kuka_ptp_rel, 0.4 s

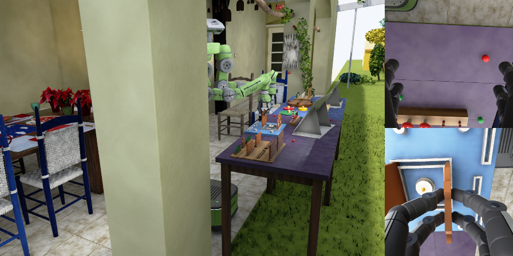R joints -44 3 67 42 125 144 -12, 427 144 933, 0 4 -100, -100 0 0, 2, tips 19 -10 146, 18 8 146, -18 8 146, -18 -10 146. L joints 44 -10 80 42 121 146 -12, 400 503 930, 0 0 -100, 0 100 0, 126, tips 18 74 147, 18 -74 147, -18 -74 147, -18 74 147. Torso joints 705. Base. Camera 972 -2005 1447, -46 84 -27, 88 47 -4

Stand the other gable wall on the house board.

R: PTP_REL {A1 0.12, A2 -0.10, A3 -0.42, A4 0.50, A5 0.56, A6 -0.49, A7 0.07}
R: GRIP(0.0)
L: PTP_REL {A1 0.04, A2 0.15, A3 -0.13, A4 -0.07, A5 0.06, A6 -0.05, A7 0.01}
